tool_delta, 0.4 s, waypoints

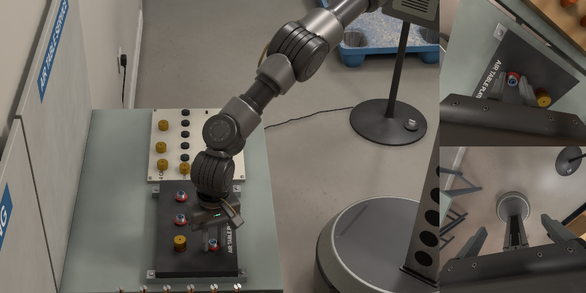R 426 851 1985, 0 100 0, 60 0 80, 110. L -9 1180 1122, 0 100 0, -93 0 -37, 28. Camera 2088, 0 63 78, 100 -1 0

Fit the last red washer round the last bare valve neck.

R500500500 L500500500500501500516
